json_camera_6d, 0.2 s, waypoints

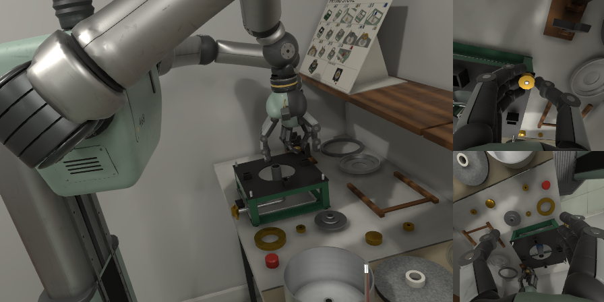R 155 -6 868, 17 91 39, -98 12 14, 99, tips 0 -59 145, 23 58 147, 0 58 147, -23 58 147. L 252 -14 1292, 17 91 38, 94 -26 20, 22, tips 0 18 145, 23 -12 145, 0 -22 147, -23 -12 145. Base. Camera 1448, -17 -91 -38
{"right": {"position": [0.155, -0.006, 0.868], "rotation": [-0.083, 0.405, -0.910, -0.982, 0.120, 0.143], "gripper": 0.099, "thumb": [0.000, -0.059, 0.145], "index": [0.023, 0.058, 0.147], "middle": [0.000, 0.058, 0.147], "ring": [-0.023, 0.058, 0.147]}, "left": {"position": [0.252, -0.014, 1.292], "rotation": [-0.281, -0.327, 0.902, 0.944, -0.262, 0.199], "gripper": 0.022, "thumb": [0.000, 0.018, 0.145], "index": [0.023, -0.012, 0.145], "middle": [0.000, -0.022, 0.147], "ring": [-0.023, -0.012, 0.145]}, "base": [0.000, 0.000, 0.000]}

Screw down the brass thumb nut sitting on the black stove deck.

{"right": {"position": [0.154, -0.006, 0.868], "rotation": [-0.083, 0.405, -0.910, -0.983, 0.119, 0.143], "gripper": 0.100, "thumb": [0.000, -0.059, 0.145], "index": [0.023, 0.058, 0.147], "middle": [0.000, 0.058, 0.147], "ring": [-0.023, 0.058, 0.147]}, "left": {"position": [0.252, -0.013, 1.290], "rotation": [0.194, -0.419, 0.887, 0.966, -0.077, -0.247], "gripper": 0.007, "thumb": [0.000, 0.011, 0.142], "index": [0.023, -0.012, 0.145], "middle": [0.000, -0.011, 0.144], "ring": [-0.023, -0.012, 0.145]}, "base": [0.000, 0.000, 0.000]}
